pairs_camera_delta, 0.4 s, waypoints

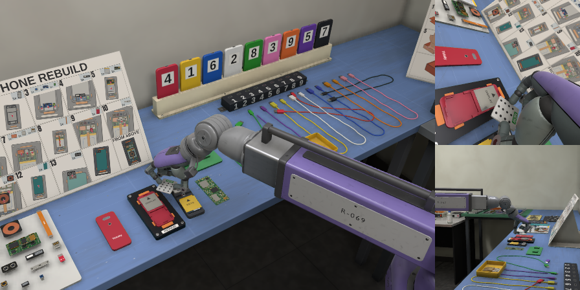R -123 105 1126, -4 77 64, -92 -27 27, 12, tips 17 25 104, 17 71 105, 7 32 72, -8 29 66, -17 31 58. Base. Camera 851, 3 -77 -63

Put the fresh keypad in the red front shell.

position x=-6 y=+18 z=-17 rotation rx=+0.4 ry=-23.8 rz=-19.4 grip=-12 thumb thumb_x=+0 thumb_y=+4 thumb_z=-1 index index_x=+0 index_y=-5 index_z=-1 middle middle_x=+0 middle_y=+0 middle_z=+0 ring ring_x=+0 ring_y=+0 ring_z=-2 little little_x=+1 little_y=+0 little_z=+1 | base forward=+0 left=+0 turn_left=+0.0
